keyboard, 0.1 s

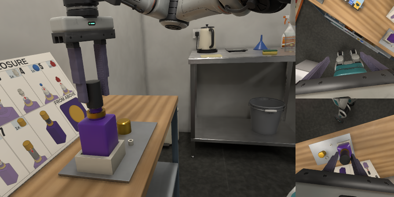R -132 136 494, 0 100 0, -61 0 -79, 50. L 84 -58 61, 0 100 0, -44 0 90, 128. Base. Camera 326, -2 30 95, 100 6 0

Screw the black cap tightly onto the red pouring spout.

R> q11
